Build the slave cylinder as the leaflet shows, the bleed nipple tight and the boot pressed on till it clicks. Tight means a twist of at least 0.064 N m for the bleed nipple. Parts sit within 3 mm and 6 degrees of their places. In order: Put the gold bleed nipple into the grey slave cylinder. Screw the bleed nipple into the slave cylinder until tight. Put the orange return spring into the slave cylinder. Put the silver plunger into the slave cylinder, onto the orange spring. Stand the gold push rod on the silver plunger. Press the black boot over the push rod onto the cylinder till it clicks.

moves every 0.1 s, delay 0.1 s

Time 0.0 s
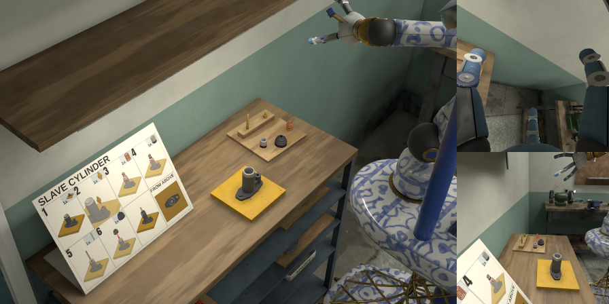C541 R578727647467543584582469547142t500418647i571541647m429541647e678701576

hold
R498506502498500499500t500506500i495497500m505497500
R494516504496500498500t500512500i490494500m510494500
R489528507492499497500t500511500i490494500m510494500
R485539510489499496500t500509499i491495499m509495499
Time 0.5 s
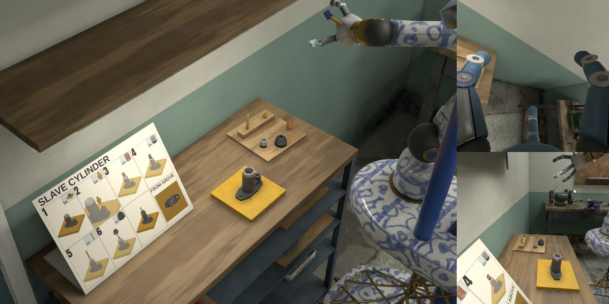C541 R576733648468548582581470549125t500429647i561535647m439535647e674699577

R483546512487499495500t500506500i491495500m509495500
R481549513486499495500t500505500i490495500m510495500
R481549513486499495500t500506500i490494500m510494500
R481548513486499494500t500507500i490494500m510494500
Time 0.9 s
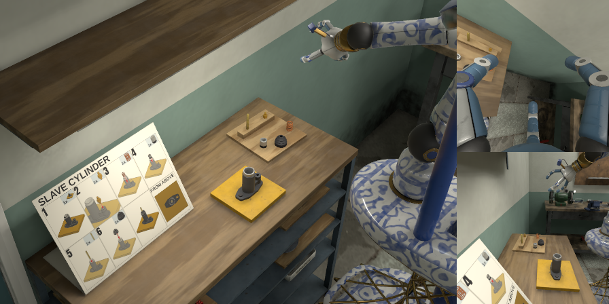C541 R569751652472563572579473555106t500436647i551530647m449530647e664696579

R480548513486499494500t500508500i490494500m510494500
R478548514485499494500t500508500i490494500m510494500
R480541514486499495500t500508500i490494500m510494500
R483530513489498496500t500508500i490494500m510494500
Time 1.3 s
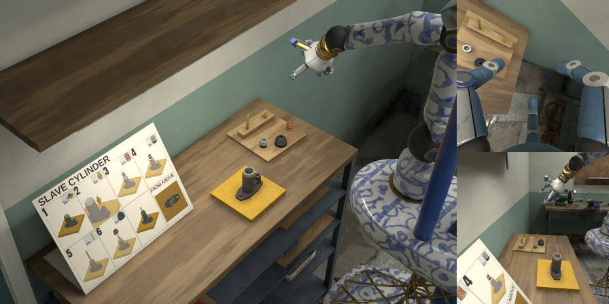C541 R560774658479581555576478561077t500447647i538522647m462522647e636693582

R486523511491499497500t500508500i489494500m511494500
R486522510492499497500t500511500i489494500m511494500e465506509
R485521510492499497500t500512500i489494500m511494500e474507519
R487519510491499498500t500512500i490494500m510494500e483508528
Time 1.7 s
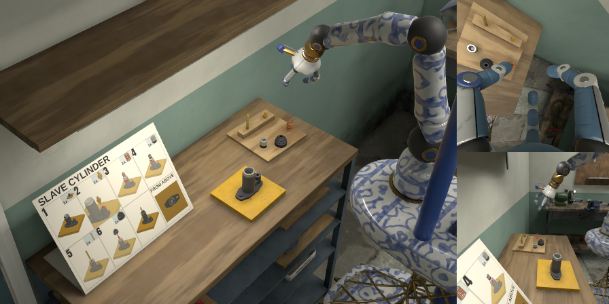C541 R555782661482587546574481564053t500458647i527515647m473515647e624695583

R488517509491499498500t500512500i495497500m505497500e488509531
R487516509492500498500t500513500i496497500m504497500e489510531
R484517511491500497500t500512500e486513535
R478522516487499496500t500506498i490494496m510494496e480522547
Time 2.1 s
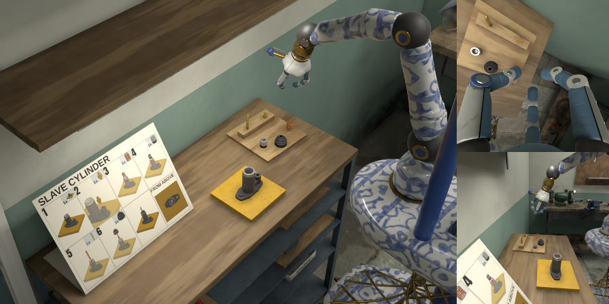C541 R549789664486593535573486566031t500474647i519511647m481511647e617698595

R472526520484498494500t500500499i499500500m501500500e474533558
R470528521482498494500t500502500i501501500m499501500e472543560
R472527519483499494500t500502501e474550556
R477526516486499495500e478552548
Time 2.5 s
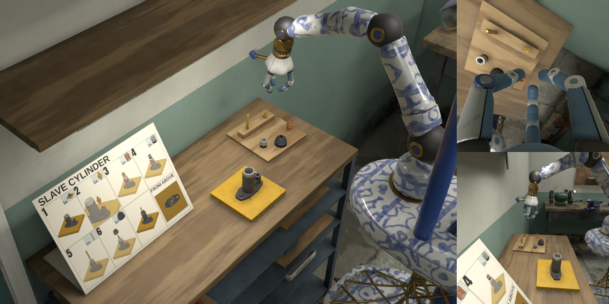C541 R538800671495599512571495570024t500478646i517510646m483510646e607711617

R482524514490500496500e483547537
R488523509494500499500e490534524
R493519505498500500500e496520514
R497510501e500508506
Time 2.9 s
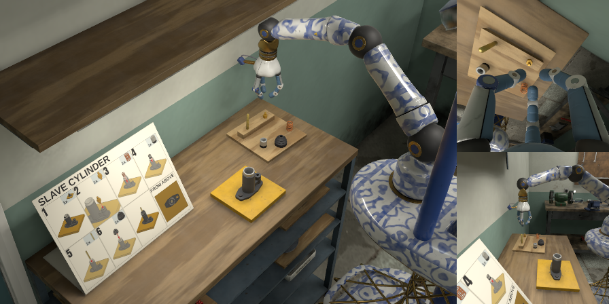C541 R531811675500600499571500571024t500479647i517510646m482510646e598732634

hold
R500500500
hold
R500502500
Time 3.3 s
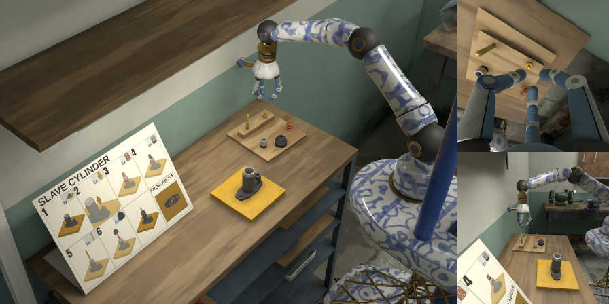C541 R530812675500600500571500571025t500479647i518510646m482510646e599733634

R502509498e504501504
R503518496500501500500e507504508
R504527494e509507510
R505531493e510511513
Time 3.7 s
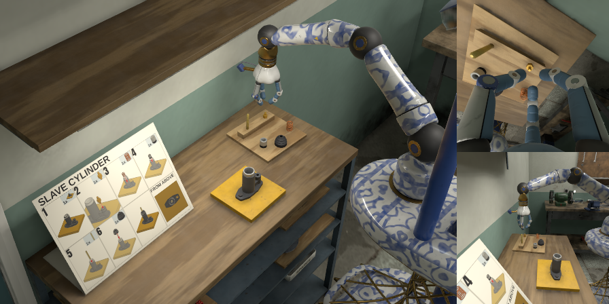C541 R531817674500600500571500570025t500479647i518510646m482510646e600733636

R503528495e508512512
R502523498
R500517500
R500512499
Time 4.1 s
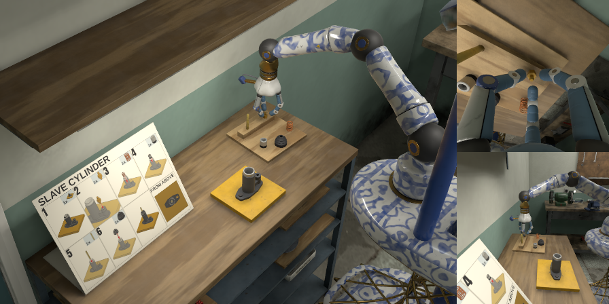C541 R532829673500600500571500570025t500479647i518510646m482510646e602739641

R500506500
hold
hold
Rt500504500i497498500m503499500
Rt500505500i496498500m504498500
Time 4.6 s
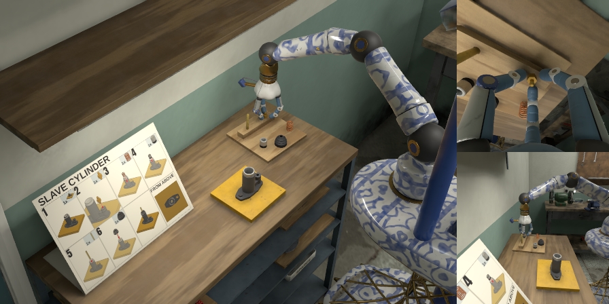C541 R532830673500600500571500570024t500480647i517510646m483510646e602739641

Rt500505500i496498500
Rt500505500i496498500m504498500
Rt500505500i496498500m504498500
Rt500500499i496498500m504498500
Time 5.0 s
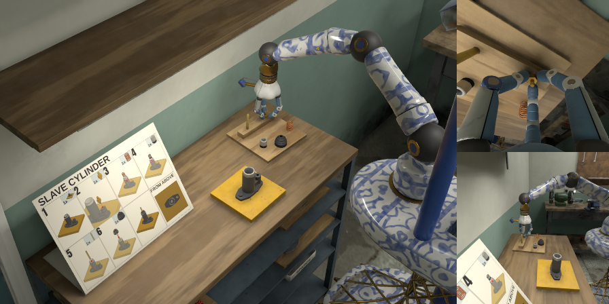C541 R532830673500600500571500570013t500486647i513508647m487508646e602739641

Rt500499500i496497500m504497500
Rt500506497i494497497m505497497
Rt500514494i487493492m512493492
Rt500519491i481490487m519490487
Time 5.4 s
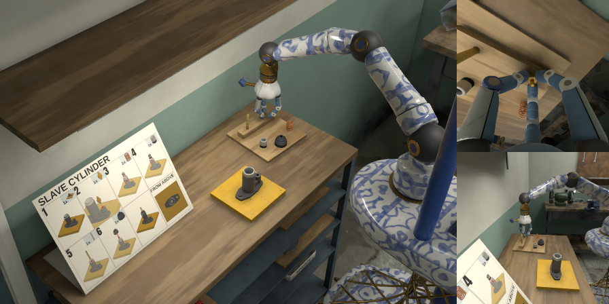C541 R532830673500600500571500570010t500486647i511506647m489506647e602739641

Rt500517491i482489487
hold
Rm518489487
hold
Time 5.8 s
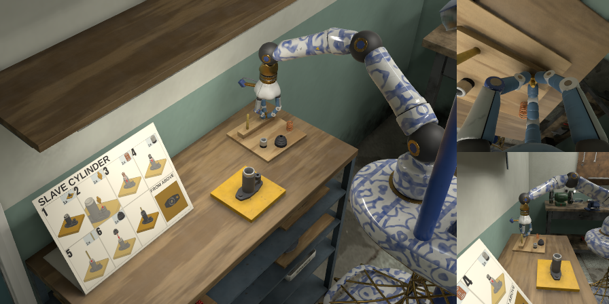C541 R532830673500600500571500570008t500488646i510506646m489506646e602739641

hold
R501489500
R500477497
R498467487
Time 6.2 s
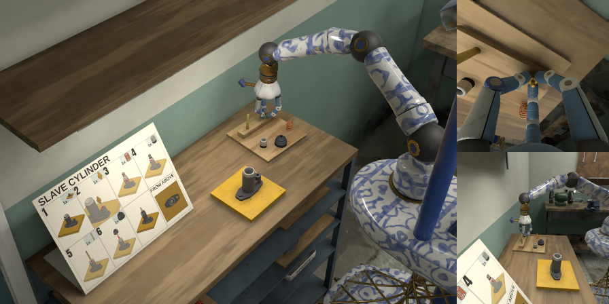C541 R533828673500600500571500570008t500488646i510506646m490506646e603737640

R496465477500501500500
R496472471500506500500
R496482469499511500500e505484490
R495489466499515500500e503486490
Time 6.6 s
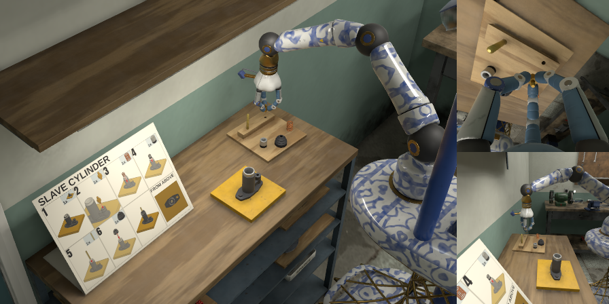C541 R532816665500600501573500568008t500488646i510506646m490506646e604730636

R495491463499517500500
R494493458499518500500
R494496454499519500500e498487486
R493498450499519500500e497488486
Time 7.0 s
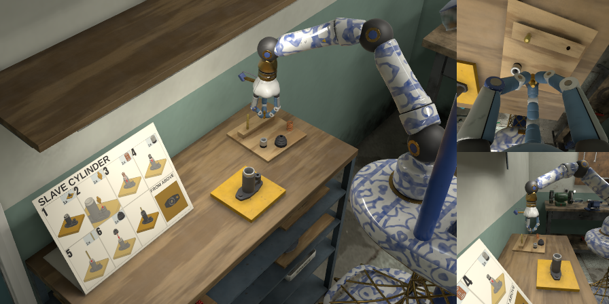C541 R530812647500600500589500546008t500488646i510506646m490506646e605722629

R493498447499519499500e494487482
R493498445499519499500
R493499446499519500500e492491481
R493499450499519500500e493495486
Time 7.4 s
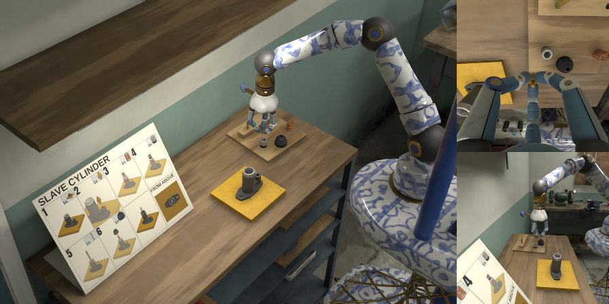C541 R527812625500600500598500520008t500488646i510506646m490506646e602717621

R494500454499519500500
R494500458499519500500i482488487m517489488
R495501462499518500500e491497487
R496502465499514500500e491501493
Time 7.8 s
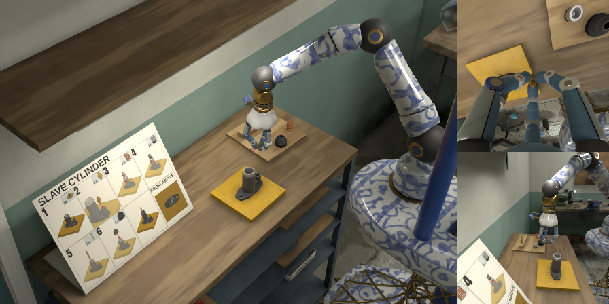C541 R526812609500600500600500497008t500488646i510506646m490506646e599715616

R496503468499510500500e491502493
R497506473
R497508479
R498506488
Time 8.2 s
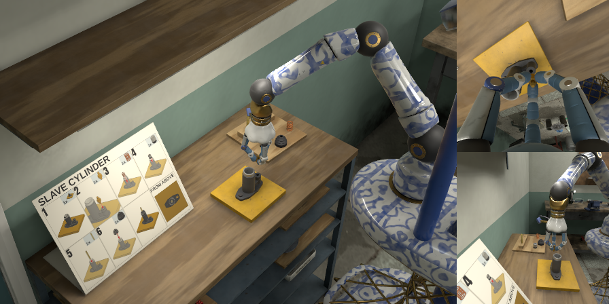C541 R524814594500600500598500481008t500488646i510506646m490506646e595715612

hold
hold
R500500501500501500500
hold
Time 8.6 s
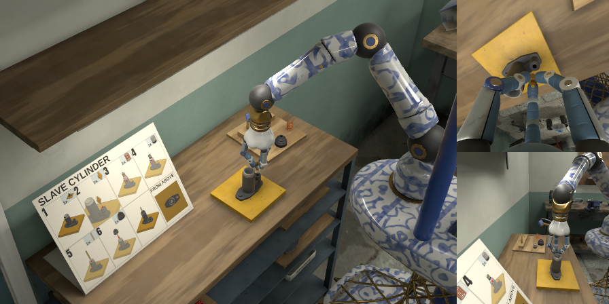C541 R524815592500600500598500481008t500488646i510506646m490506646e594716611

hold
R501508501
R502516502500500499500
R502517502
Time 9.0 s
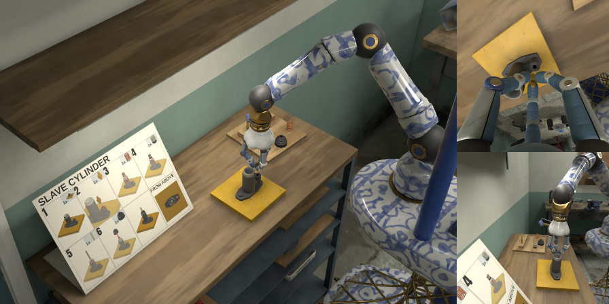C541 R524816592500600500598500481008t500488646i510506646m490506646e594716611

R501513501
R501510500
R500508500
R500505500
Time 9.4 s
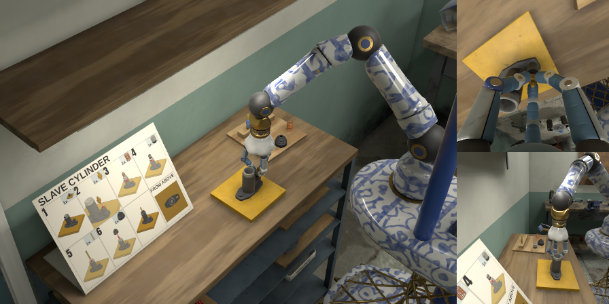C541 R524822593501600500598499481008t500488646i510506646m490506646e592719612

hold
hold
R500501500500518500500
R500501500500533500500t500512494i486490491m513491492
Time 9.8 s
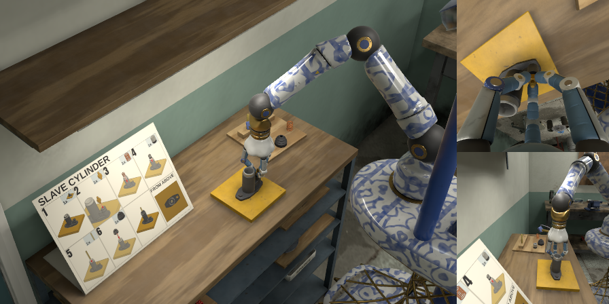C541 R524823593500600500596500472008t500488646i510506646m490506646e591719612

R500501500500527500500t500504498i495497497m505497497
R500501500500512500500t500499500i500501500m499500500
Rt500499500i501501500m499500500
Rt500498500i501501500m499500500
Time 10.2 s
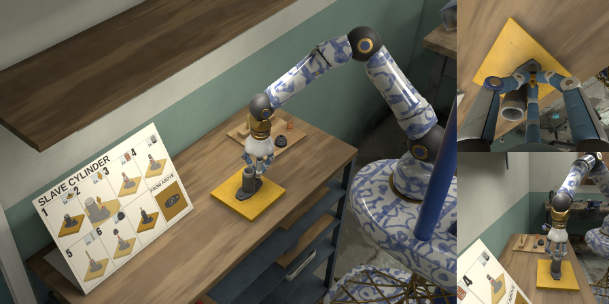C541 R524823593500600500587500450011t500486647i511507646m488507646e591717610

Rt500498500i502501500m498501500
hold
hold
R500499500499500500500t500499500
R501495501496499504500t500499500i501501500m499500500e509499510
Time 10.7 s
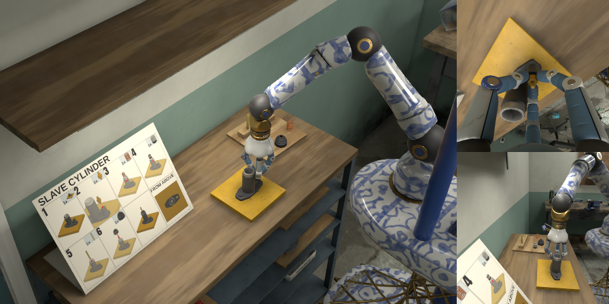C541 R524823593500600500587500450016t500484647i514508646m486508646e591717610

R501491502493498508500t500503500i498499501m501499501e519498521
R503492503491496510500t500502499i498499499m501499499e524500529
R503495503490494511500t500507497i492495496m508496496e525505532
R502497503489494512500t500501500i499499500m501500500e526509535
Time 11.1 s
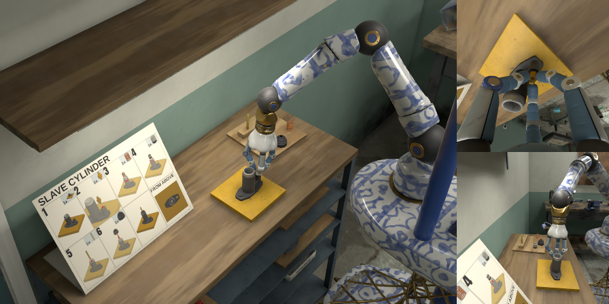C541 R525821593488599488589505455010t500487645i511506645m489507645e600718620

R502496504490493512500t500505498i494496497m506497497e527513536
R503496504490493512500t500509495i489493493m512493493
R503497504490493512500t500513493i483490489m517490489
R502498504491494511500t500507496i490494493m511493493
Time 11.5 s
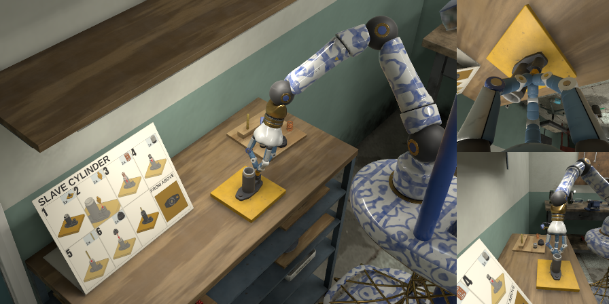C541 R525819594476593474591513461000t500492643i506503643m493504643e608721631

R501499504494492510500t500505498i493496496m508496496
R501499501503477513500t500495503i506504504m495503504
R501500500512460518500t500499501i500500501m500500501
R501500500518451520500t500496502i504503503m496502503
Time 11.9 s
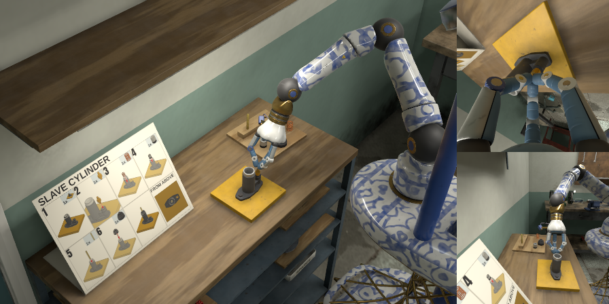C541 R526819594468588464595528485002t500490645i507504644m492504645e615728641

R500500500519450521500i503502502
R500500499520450521500
R500501500520449521500e502519511
R500501500520449521500
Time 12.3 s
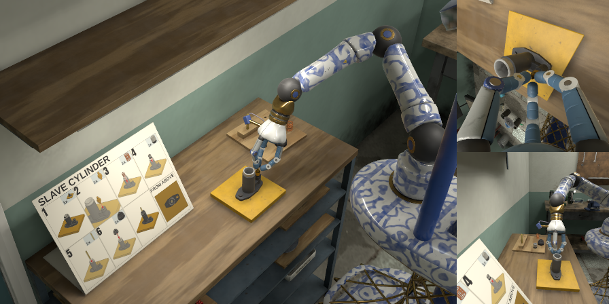C541 R525819594468588464559548565008t500487646i510506646m489506647e618741649

R500500500519450521500
R501500500519450521500
R501500500520450521500
R500500499520449521500
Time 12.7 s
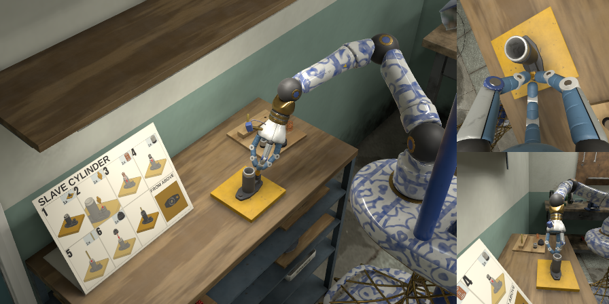C541 R526819595468587464484533593009t500487646i510506646m489506647e618751654

R500500499520449521500
R500500500519449521500
R501501500519449521500
R500501500520449521500
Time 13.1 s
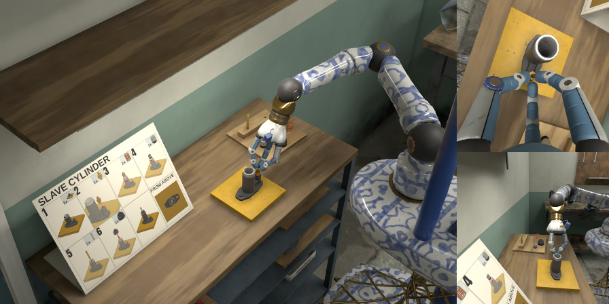C541 R525819595468587463426501567009t500487646i510506646m489506647e618758656

R500500499519453520500
R500500499512470513500
R500500500504488505500
hold
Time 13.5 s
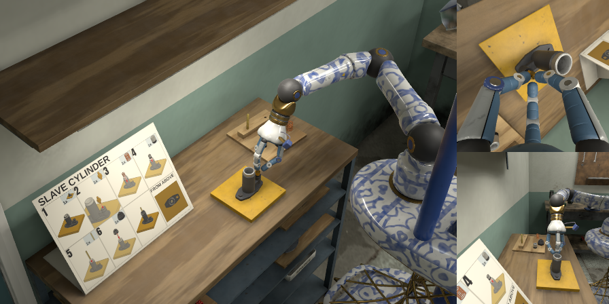C541 R525819594468587464405472517009t500487646i510506646m489506647e618764657

hold
R498503498
R497507496499503498500t500502500i498499500m503499500
R497506497493520491500t500504500i496498500m505498500
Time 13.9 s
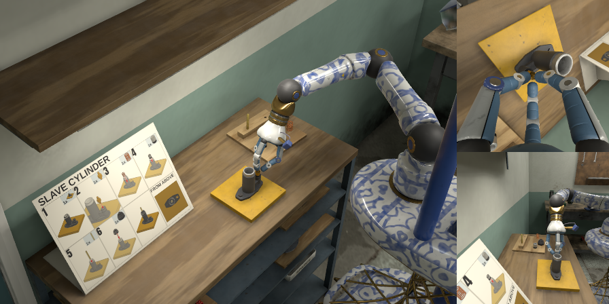C541 R525820594468587463405473518008t500488646i511506647m489506647e617765656

R498503499485539484500i499500500
R500501499481549480500t500504500i500500499m505497500
R500501499480551479500t500501500i497499499m503497500e499485496
R499501499480551478500t500504498i493496497m503493497
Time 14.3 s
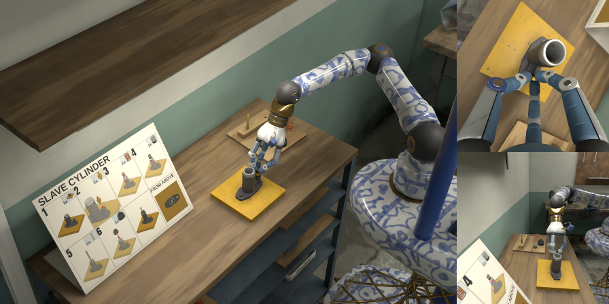C541 R525820594468587464426500567007t500489648i511506647m494508648e617760656

R499501498480551478500m503493496
R499501498480552479500
R499501498480552479500i496499498m502492497
R498500498480551479500
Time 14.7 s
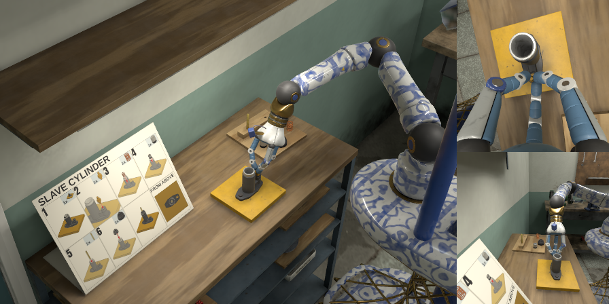C541 R525821594468588464494536593006t500487648i508504646m494510647e617752653

R498500499480551479500
R498500499480552479500i498498499
R498500499480552479500
R498500499479552479500i496497498
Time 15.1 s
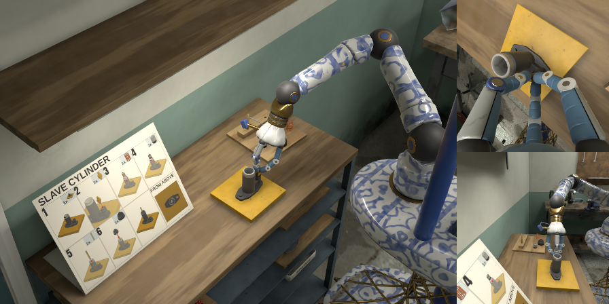C541 R525821594469588464566547558007t500488648i508505646m493510647e616742649

R498501498479552479500
R498501498480551479500
R498500498480551479500
R497500498480552479500e495484487
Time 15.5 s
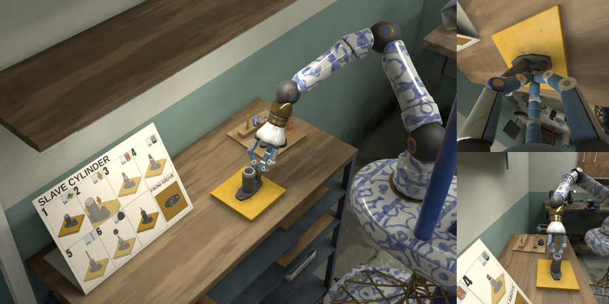C541 R525821594469588463594523476005t500490646i510505647m492508647e614730642

R497500499480552479500e497492493
R497500499480551480500e498498497
R497500499480551480500e499499499
R498500499480552479500t500501500i492498497e499501500
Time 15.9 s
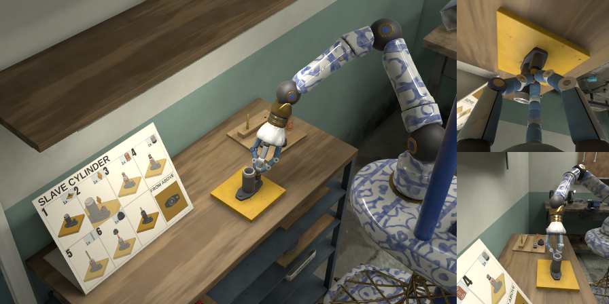C541 R525821594468588464554485417005t500492646i511504647m492509647e613728640

R498500500480552479500e499502501
R498500500479551479500i491500497e499501500
R498501500479551479500e499500500
R499501500480552479500e498498498
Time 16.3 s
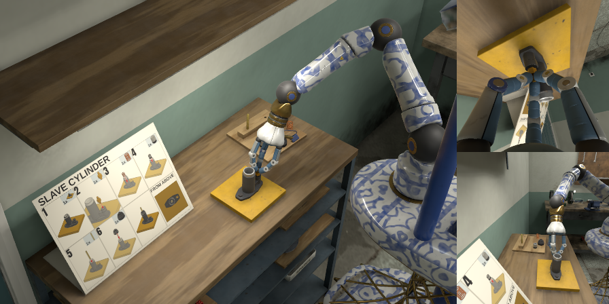C541 R525820594468587463488458410005t500491646i511504647m493507647e613728640

R499501499480552479500
R498501499480551479500t500501499m504498498
R498500499481548481500i493499497m503499499
R499497501487531488500t500501500i498500499m501500500
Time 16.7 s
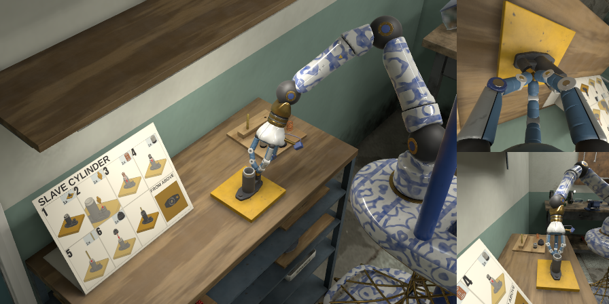C541 R525820594469588464422454457004t500490646i511505648m494505646e612724636

R501494502496510496500t500501500i501500500m499501500
R502495502506483507500t500500499i502501500m498501500
R501498501515462516500t500498499i503501500m497502500
R500500501519451520500t500498500i501501499m496501500
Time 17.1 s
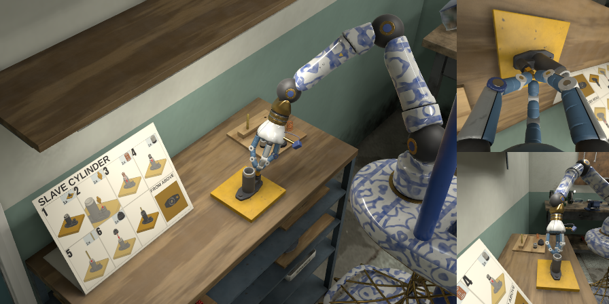C541 R525819594468587464428453450006t500489646i512506647m492506646e614724636

R500500500519450521500i499501500m497501501
R500500500519450521500i499500500
R501500500520450521500i499500500
R501500500520450521500
